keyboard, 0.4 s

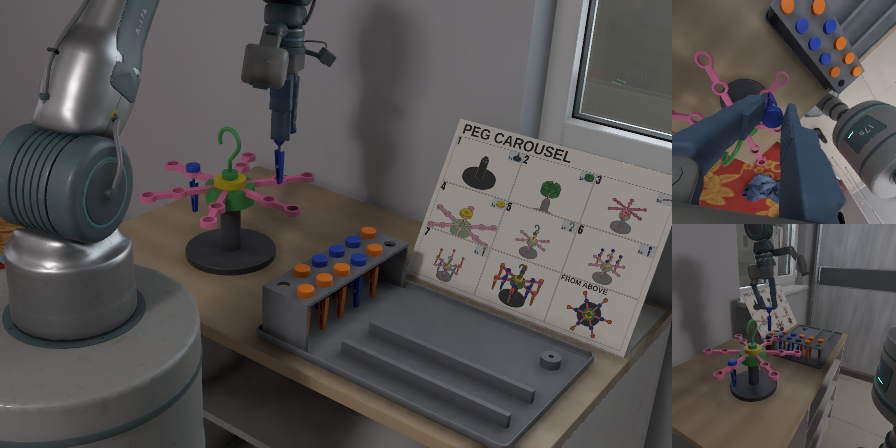R -73 560 1496, -2 98 -17, -18 -18 -97, 25. Base. Camera 835, 2 44 90, 100 -3 0

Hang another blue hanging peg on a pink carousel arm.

> a14 f20 w4 x1
